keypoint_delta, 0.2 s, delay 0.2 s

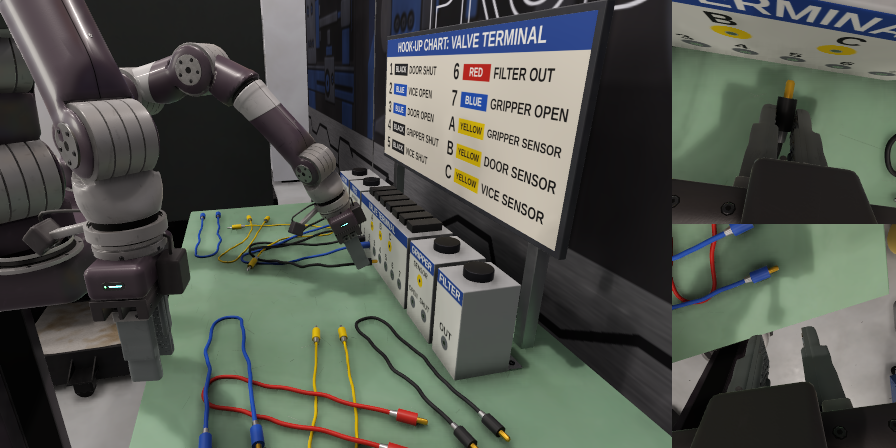R -193 284 373, 0 100 0, 7 0 -100, 30. L 45 385 817, 39 91 9, 20 1 -98, 15. Base. Camera 448, 0 35 94, 100 1 0

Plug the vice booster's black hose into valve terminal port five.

R500500500500500501500500501 L510518501501498518505499489 B500500500
